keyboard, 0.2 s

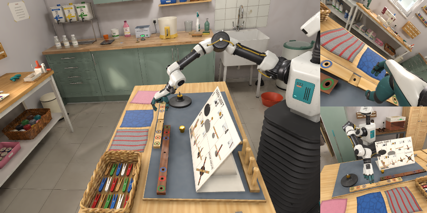R -63 680 1106, -5 100 0, -98 -5 17, 50, tips 15 14 124, 24 79 125, 6 79 125, -10 40 66, -22 39 60. Base. Camera 770, -5 51 86, 100 10 0

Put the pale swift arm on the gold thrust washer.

> a4 f6 s8 q3 l2
